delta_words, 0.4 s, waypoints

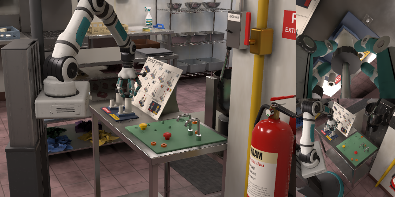R -107 628 2219, 0 100 0, -99 0 -16, 55, tips 0 -36 146, 34 -11 146, 21 29 146, -20 28 147, -34 -11 147. Base. Camera 756, 0 28 96, 100 0 0

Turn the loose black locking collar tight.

R right 0 ccw 37 close 7t500505500i496501500m497496500r503496500l505501500 B500499500
